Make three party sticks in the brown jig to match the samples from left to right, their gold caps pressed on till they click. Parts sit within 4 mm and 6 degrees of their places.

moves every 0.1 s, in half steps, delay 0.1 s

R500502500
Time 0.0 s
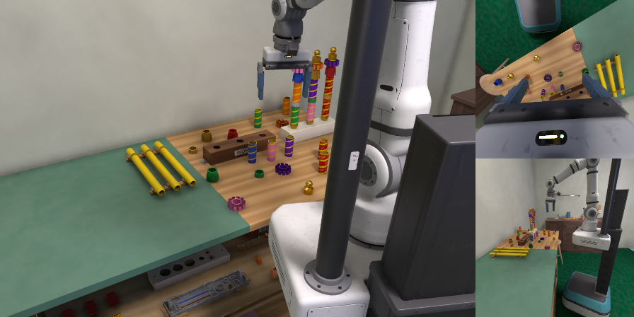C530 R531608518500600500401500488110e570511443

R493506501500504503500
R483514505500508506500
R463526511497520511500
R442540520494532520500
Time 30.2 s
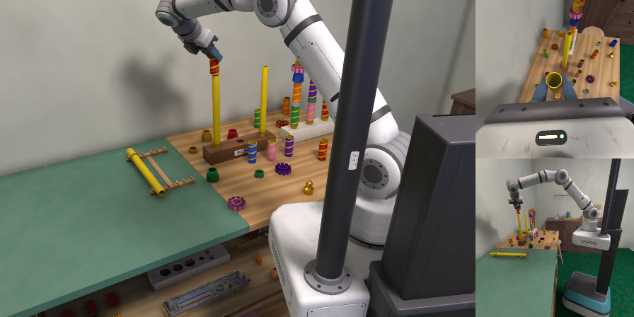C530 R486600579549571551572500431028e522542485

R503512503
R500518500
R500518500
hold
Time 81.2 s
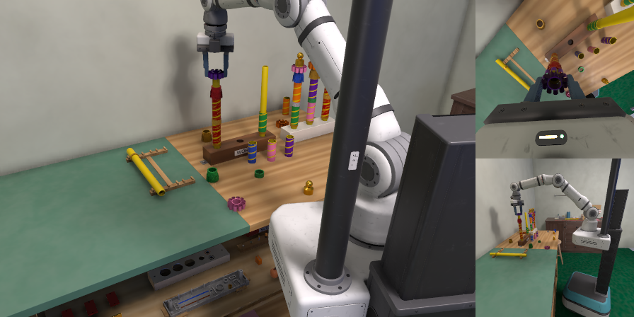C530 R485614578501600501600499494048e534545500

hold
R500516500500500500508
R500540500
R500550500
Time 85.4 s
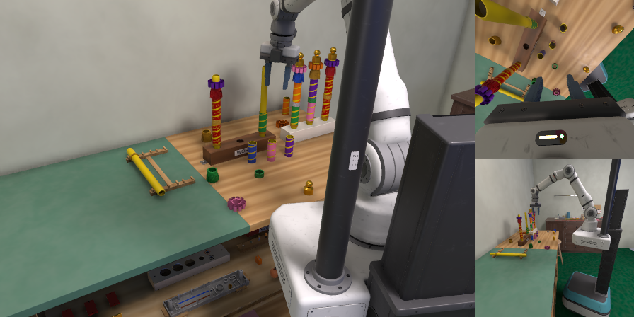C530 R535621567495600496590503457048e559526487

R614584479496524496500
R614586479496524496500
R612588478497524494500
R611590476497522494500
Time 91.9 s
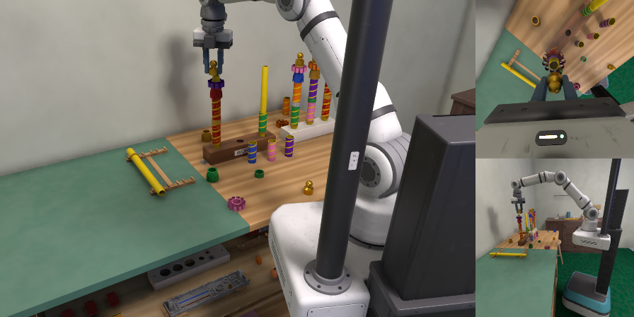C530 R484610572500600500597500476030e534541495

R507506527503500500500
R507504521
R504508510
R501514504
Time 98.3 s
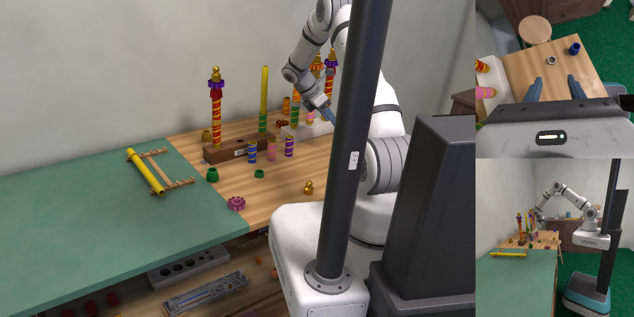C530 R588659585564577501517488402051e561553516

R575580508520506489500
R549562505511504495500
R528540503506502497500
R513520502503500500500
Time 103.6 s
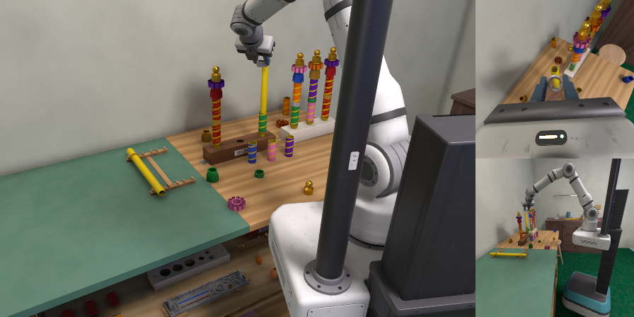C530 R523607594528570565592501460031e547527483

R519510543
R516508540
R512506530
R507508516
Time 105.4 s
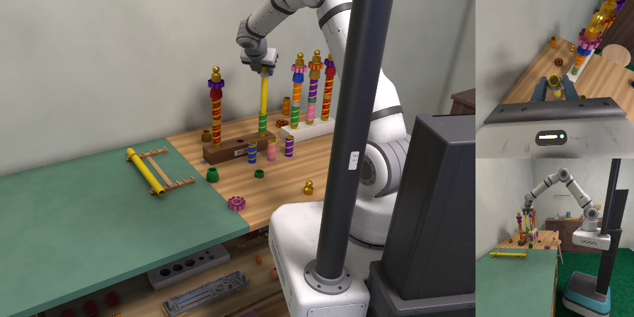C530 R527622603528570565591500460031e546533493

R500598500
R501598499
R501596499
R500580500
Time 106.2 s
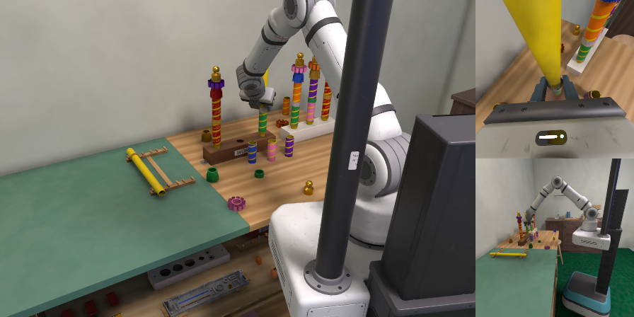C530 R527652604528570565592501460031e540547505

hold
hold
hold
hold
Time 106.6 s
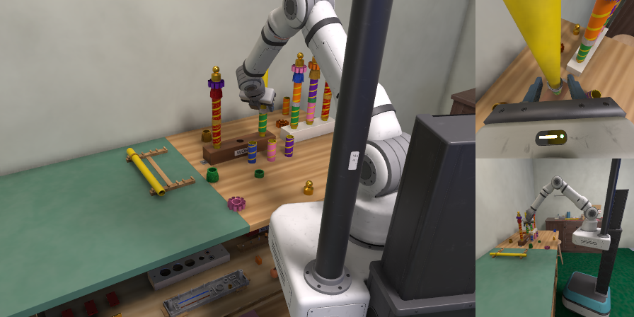C530 R527652603528570565592501460050e539548505

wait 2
R495498489
R488492473499498499500
R473488446496490496500
R457490421490482490489
R439500400482466484500
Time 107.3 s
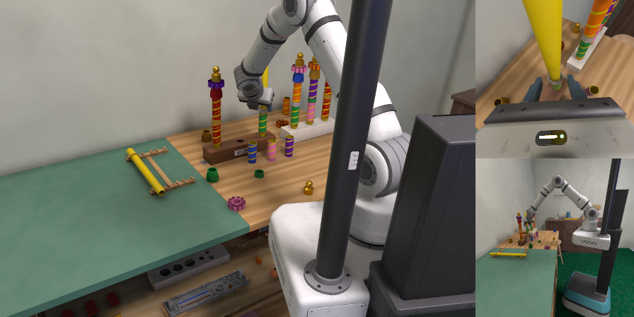C530 R524651598527571565593499462050e539545502

R427512390476454478500
R413518392476448478500
R398522403476448481500
R382522424482452487500
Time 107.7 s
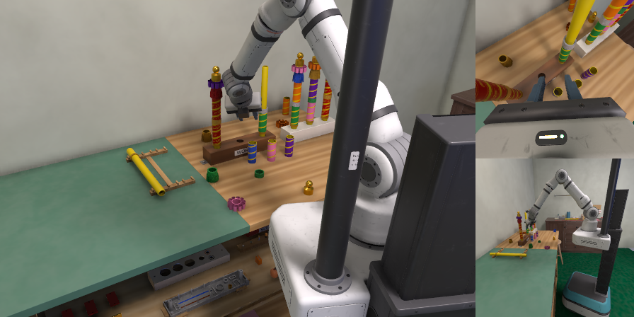C530 R509652577519577562598483491039e534538491

R372522443486458494500
R366524460492460497500
R362526469494462500500
R359528481497466503500
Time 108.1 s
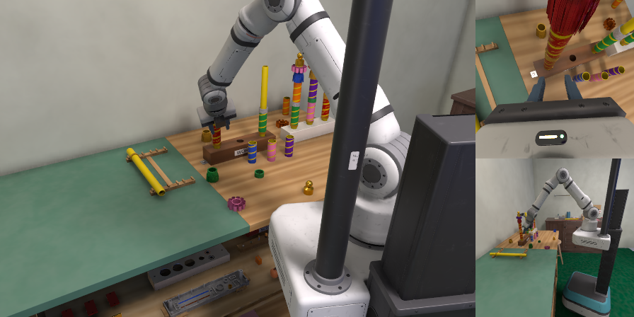C530 R484656565506582557594477523039e524540486

R359530489497472508500
R359530495496478513500
R361530498497486517500
R360534496497490520500
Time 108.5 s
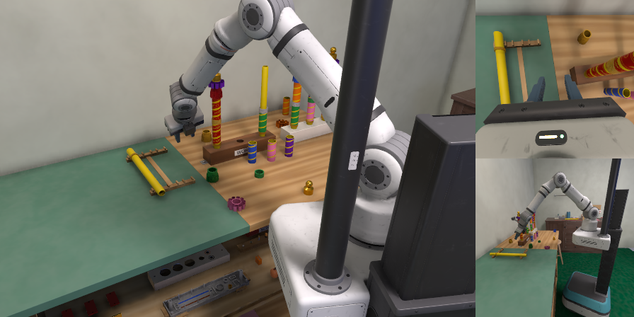C530 R456661562491583555588481543039e513550486

R364538498495492521500
R378542501495494521500
R400546503495496518500
R435542505497498511500
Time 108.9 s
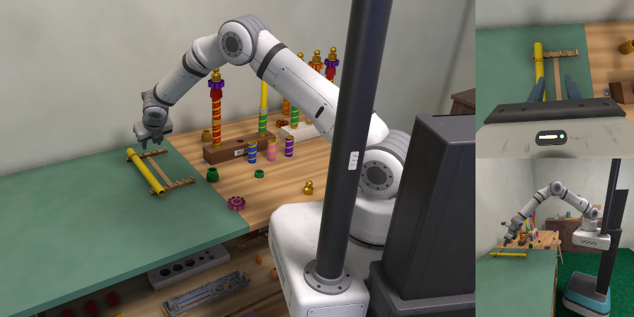C530 R428668561477582552587494548039e502565487

R466534508498500507500
R489518505
hold
hold
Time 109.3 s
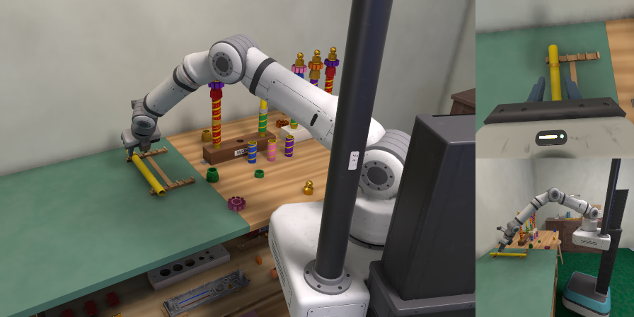C530 R419675562472582550587499549039e497574489

R501502501
hold
hold
hold
R497522506
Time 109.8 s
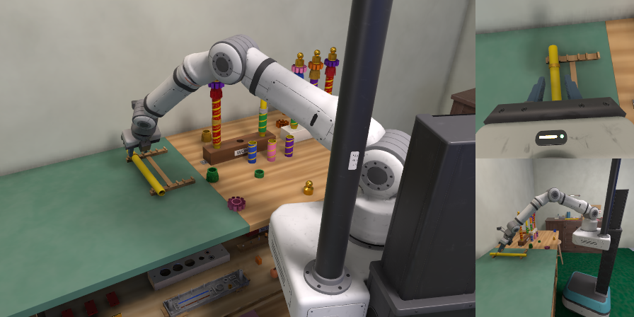C530 R419675562472582550587500549039e498574489

R494542514
R493554518
R491548517
R493536513
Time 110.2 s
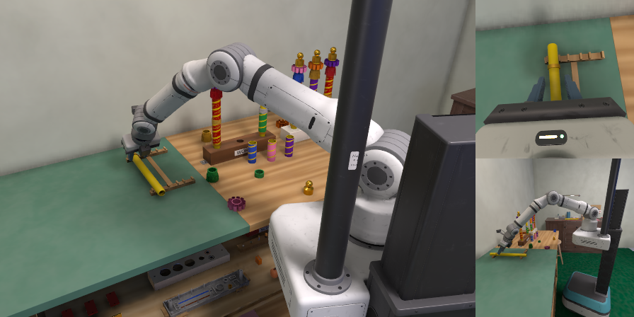C530 R418681565472582550587500549039e496581491

R494528508500500500477
R497516506
R500508503
hold
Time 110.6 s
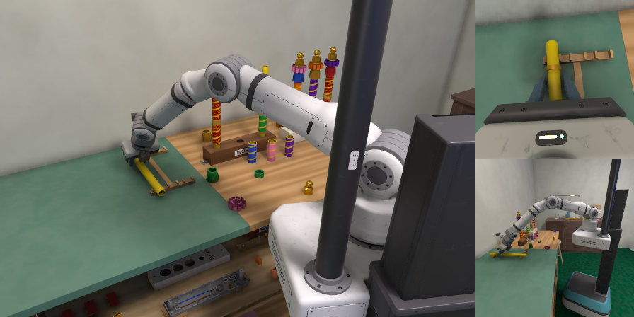C530 R417687567472582550587500549032e495587492

hold
hold
R500504500500500500492
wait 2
R500490500500500500504
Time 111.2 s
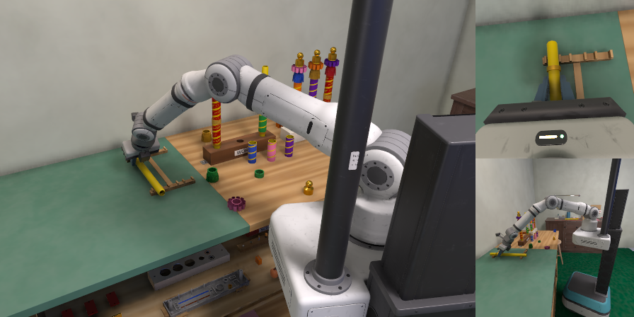C530 R417687567472582550587500549021e495587492

R501474499500502503500
R506450494494510511500
R514438492486522520500
R524444488478534529500
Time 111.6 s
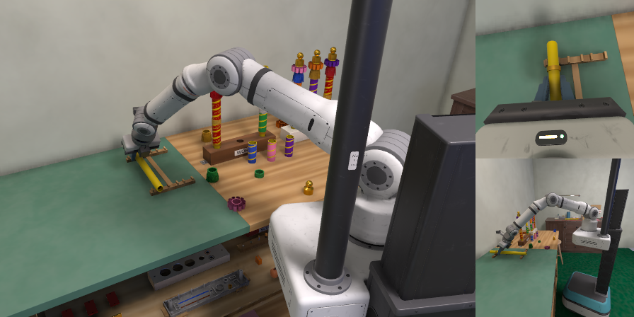C530 R418680566470582550589505545021e496582492

R530458485473542535500
R534468484471546539500
R537470486471548539500
R540472487472548538500
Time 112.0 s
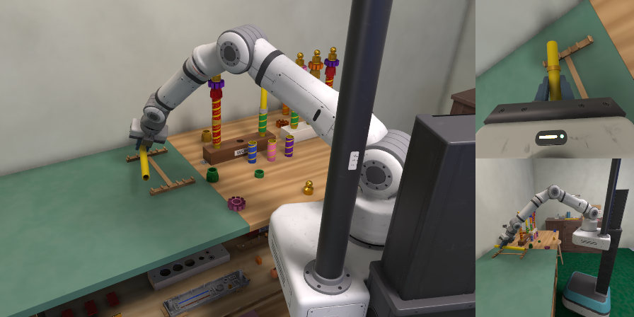C530 R424671563463582544593535514021e502569491

R540470487471548536500
R545470487471548536500
R551468487472548538500
R555468485474550536500
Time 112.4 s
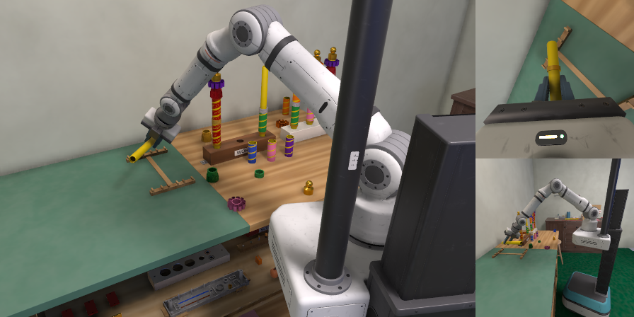C530 R433665561456579542578557475021e509558491

R558468485475550535500
R564468486475550535500
R572466489477552534500
R582466493478552535500
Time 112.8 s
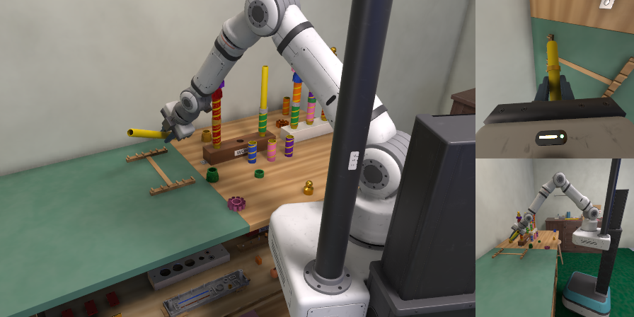C530 R445658558451575545547566441021e518547488

R589466494481554535500
R600468500482554534500
R607468505485556534500
R613470513488556534500
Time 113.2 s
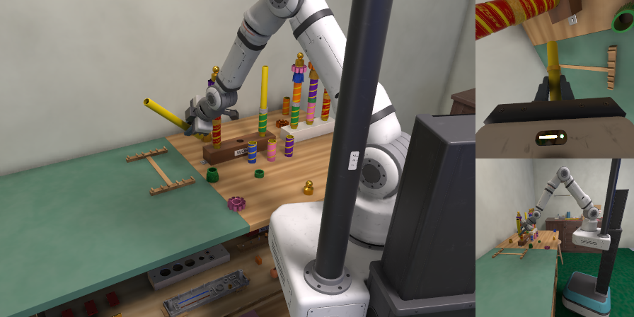C530 R464650557452569554504563422021e528537485

R616474519490558532500
R613478527490558532500
R605484534491558534500
R594490543492558532500
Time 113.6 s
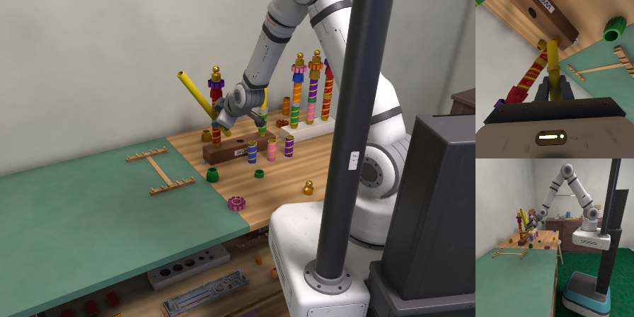C530 R487645561461563567458552426021e538530483

R583496551492558532500
R568504559492556535500
R557510567494554537500
R547518572492554538500
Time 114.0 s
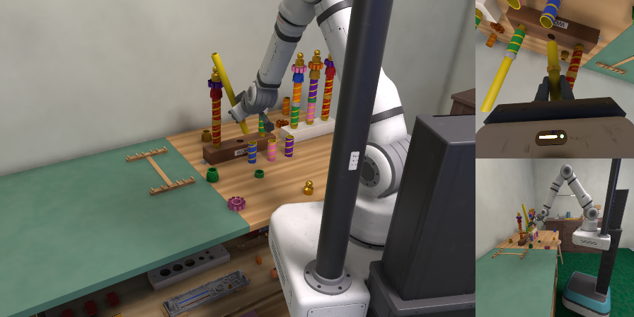C530 R503644572474559576421533448021e543530486

R538524571494554539500
R527532568494548537500
R516538563497540531500
R503536544498526521500
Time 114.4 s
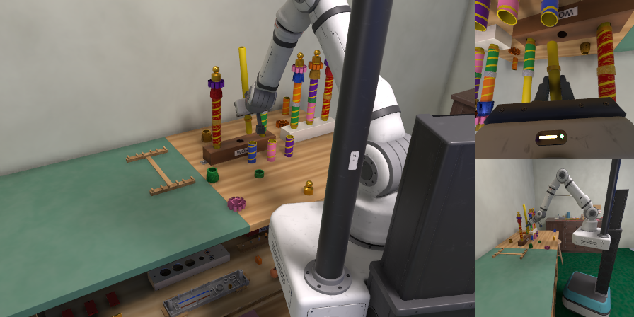C530 R511649586487558581403508479021e542536494

R495530524500514511500
R494516508
hold
R499502499500500500500
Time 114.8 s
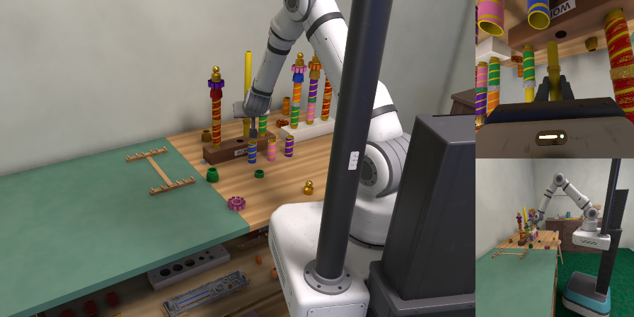C530 R510654591490557582401500488021e539542500

hold
hold
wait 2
R490510504
R480518508
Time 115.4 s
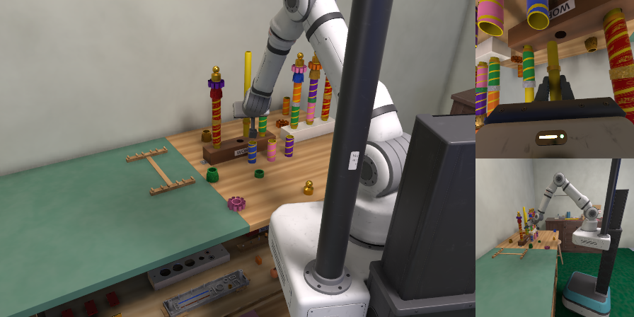C530 R510654591490557581401500488021e539542500

R474524508
R476522507
R484518504
R493516501
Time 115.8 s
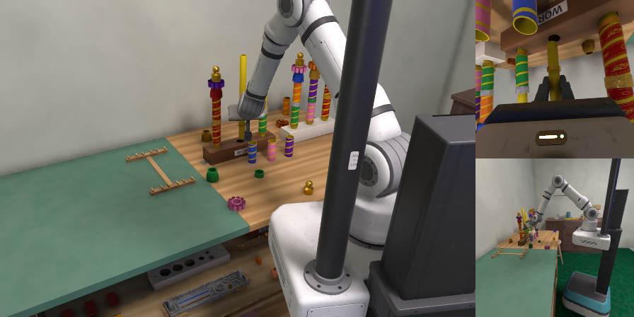C530 R506658592490557582401500488021e536546502

R500516500
R501518499
hold
R500506500
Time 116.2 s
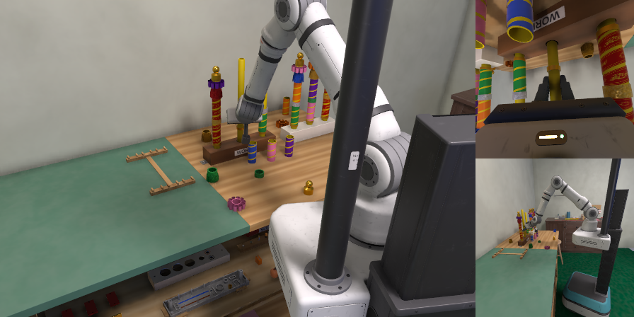C530 R505661593490557581401500488021e534549503

hold
hold
R500532500
R500558500
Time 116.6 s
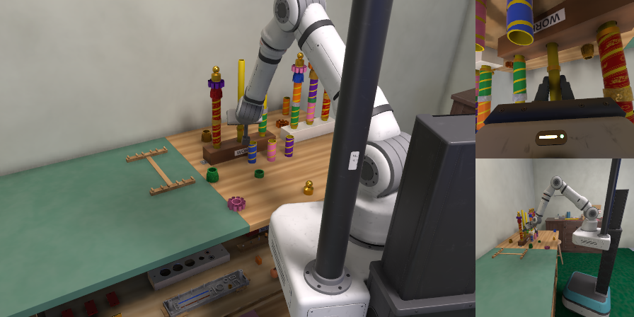C530 R505661593490557581401500488021e534549503

R500554500
R500526500500500500518
hold
hold
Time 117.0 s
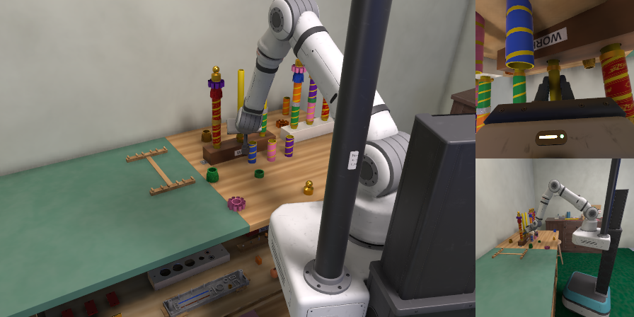C530 R505670593490557582401500488021e532555507

hold
hold
hold
hold
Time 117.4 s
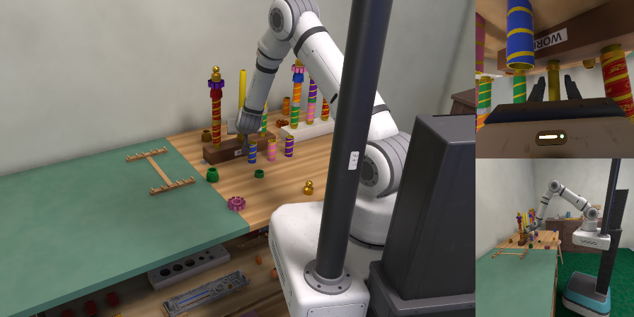C530 R505670593490557581401500488039e532555507

hold
R502498487
R505492473500502503500
R514482454494510511500
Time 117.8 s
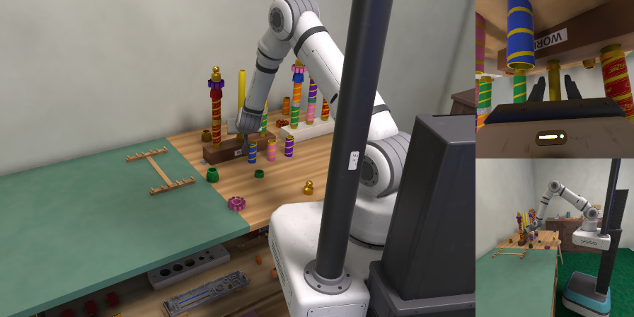C530 R505670592490557581401500488039e532555507

R525476445486522520500
R532474450478532529500
R532478461474540536508
R532482469472544541500
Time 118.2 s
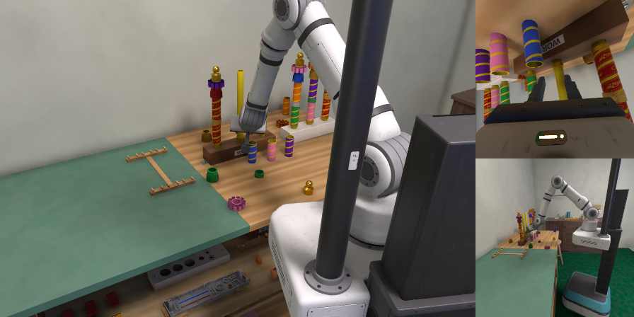C530 R509665582493563577401487502039e534546501

R530484474471544542500
R532484475472544541500
R531484478472544541500
R533488479474546542500
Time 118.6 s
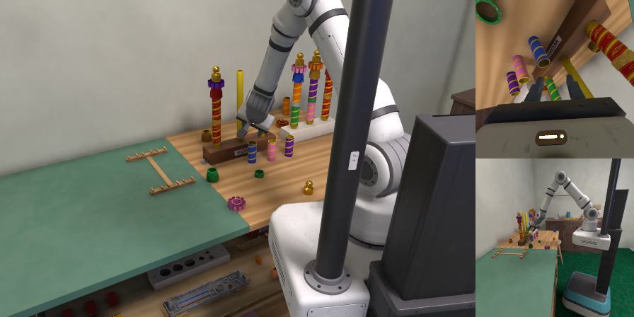C530 R515661576495575566414463536047e541538496

R534488484474544542500
R536490488474544542500
R536492491475544543500
R534494492478544543500
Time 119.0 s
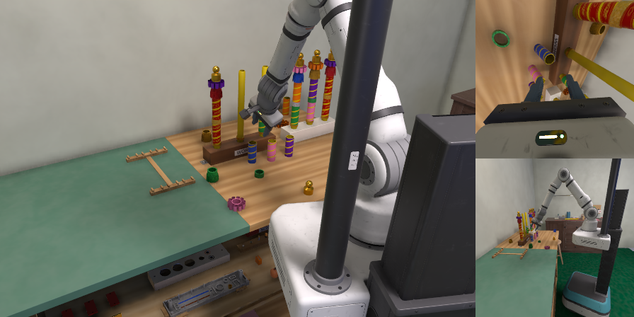C530 R522658573490584553444451567047e549533493

R531498492479544542500
R527498493481544544500
R526502495481544544500
R521504496482544545500
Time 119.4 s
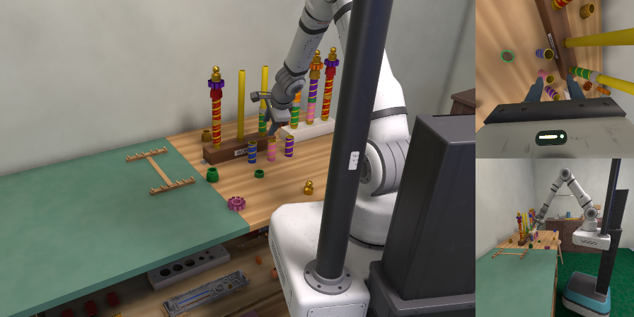C530 R528656572479587545484452586047e556531493

R520508498482544545500
R517510497481544546500
R517512500481544546500
R514514503482544548500
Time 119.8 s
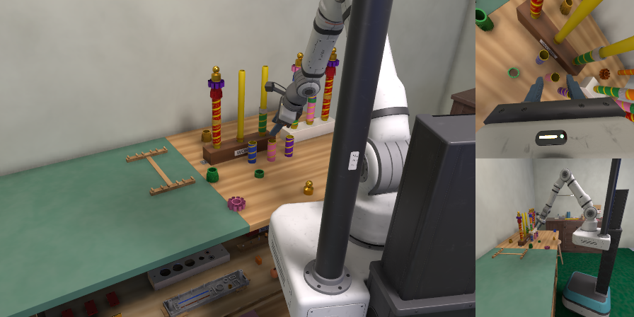C530 R532657571465583543526465590047e562531496

R514518506484542546500
R513526510485538542500
R510532516488534537500
R501534516491524525500
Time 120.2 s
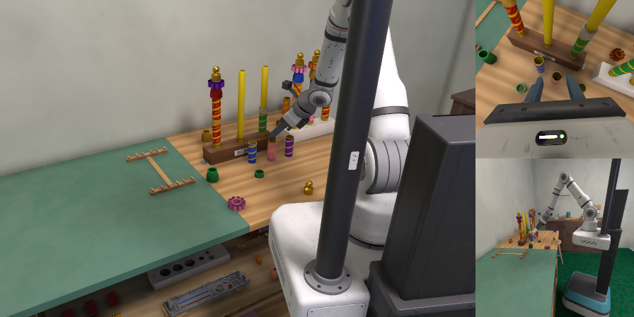C530 R535660572452575546559489580047e568536501

R497532511496514513500
R496522504
R499510501501500501500
hold
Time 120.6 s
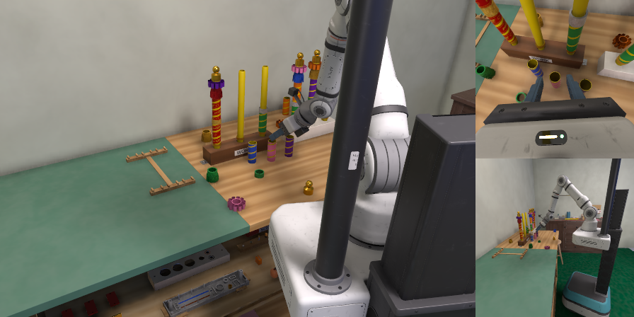C530 R535666575449571549569500572047e568541507

R500502500
hold
hold
hold
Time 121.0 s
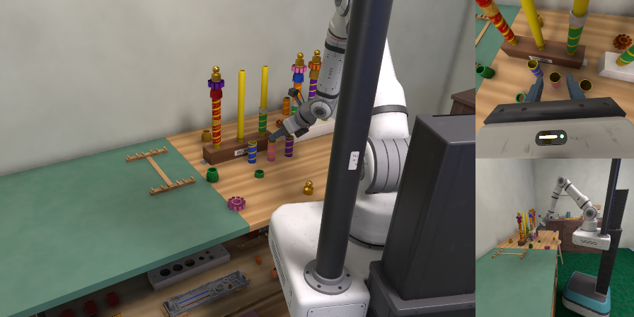C530 R535666575448570549569500573047e568541508

R494522506
R486542511
R481554515
R484548515
R490538510
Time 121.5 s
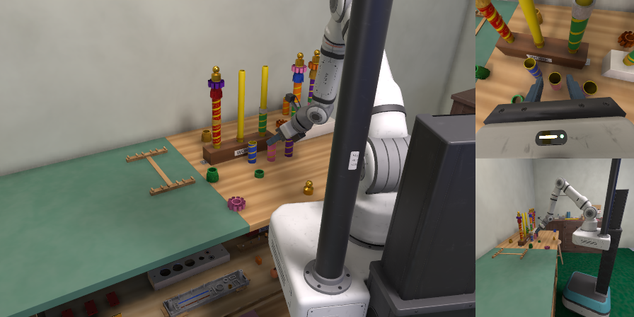C530 R533673577448570549568500573047e566547512

R493528507500502500477
R496516504
R497508503500500500500
hold
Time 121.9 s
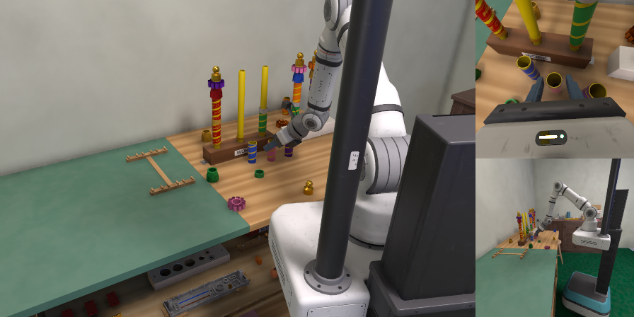C530 R531679579449570549569500572035e565552516

hold
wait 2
R500502497500500500494
hold
R500502500
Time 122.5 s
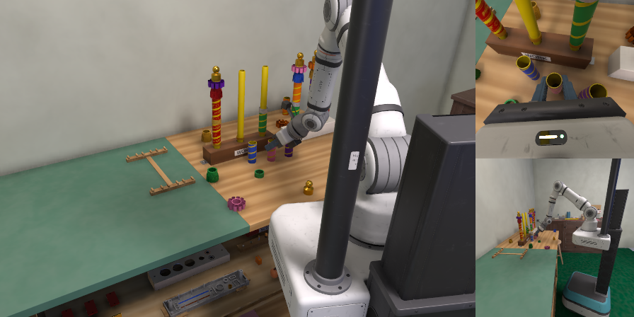C530 R531679579448570549569500573028e565552516

hold
R500494500
R500480500
R499454499
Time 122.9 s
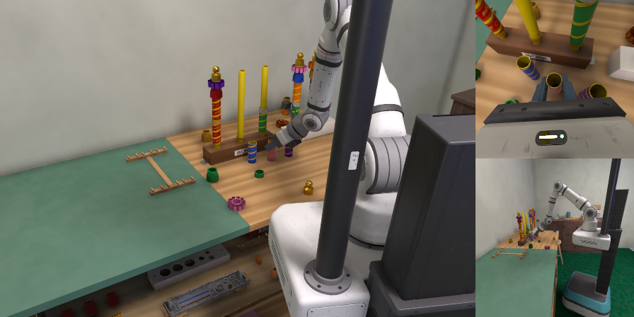C530 R531678579448570549569500573028e565551516

R496424499499500501500
R493394496497500506500
R490372493497500508500
R489362488497498508500
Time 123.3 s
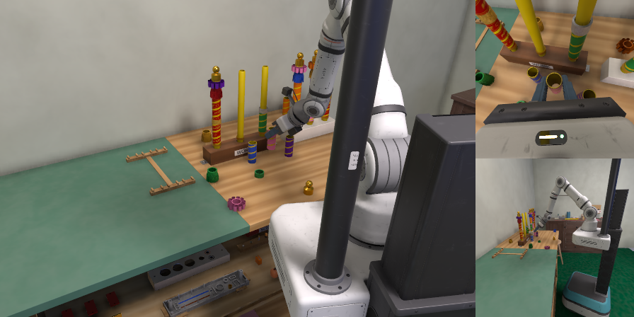C530 R530664579447570548569502572028e566541507

R487358490497498508500
R486360488498498507500
R487360487500498503500
R486362486500498497500
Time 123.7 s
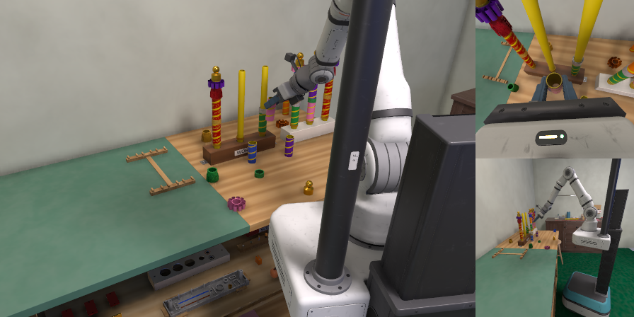C530 R528635576443568547568507573028e568526488

R482362490502500493500
R473376501502502490500
R462396515503502492500
R457432525503502494500
